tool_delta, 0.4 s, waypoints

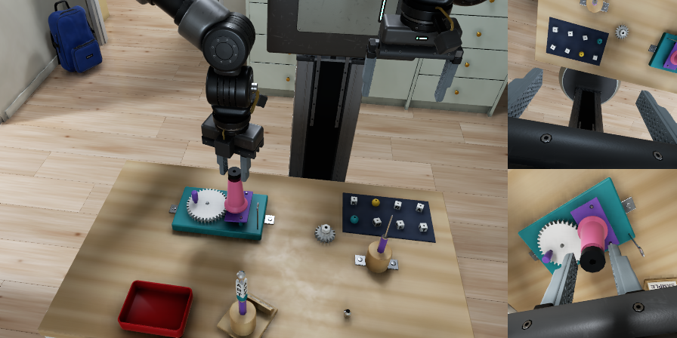R -43 627 640, 0 100 0, 91 0 -41, 37. L 248 414 616, 0 100 0, -99 0 12, 110. Base. Camera 1554, 0 70 72, 100 0 0

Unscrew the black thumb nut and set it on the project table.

R501500499500500538500 L500500500 B500500500
